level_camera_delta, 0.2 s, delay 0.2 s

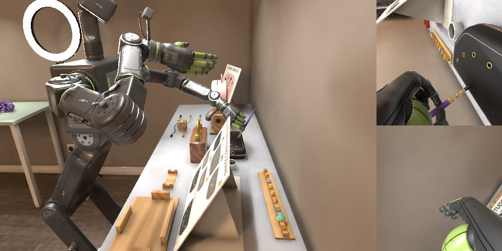R 33 68 856, 63 2 78, 71 38 -59, 96, tips 15 -12 123, 21 106 124, 4 106 125, -13 107 122, -28 104 102. L 254 461 1151, 81 58 -14, 15 3 99, 0, tips 19 -36 106, 19 -54 108, 7 -45 63, -10 -43 56, -22 -42 51. Base. Camera 577, -2 35 94, 100 5 0

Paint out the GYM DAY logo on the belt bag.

R500500499500500500500 L498500482500500500500t501491496i502510493m500500500r499500500l500500500 B500500500
